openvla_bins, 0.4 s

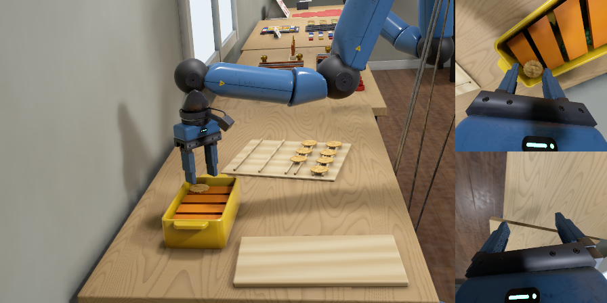R 396 -277 1912, 0 91 43, -94 14 -30, 94. L -59 50 1310, 8 94 33, -77 27 -57, 49. Base. Camera 568, -7 -94 -33

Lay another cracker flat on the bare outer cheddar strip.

128 128 128 128 128 128 255 176 110 151 129 143 134 133 128 128 128
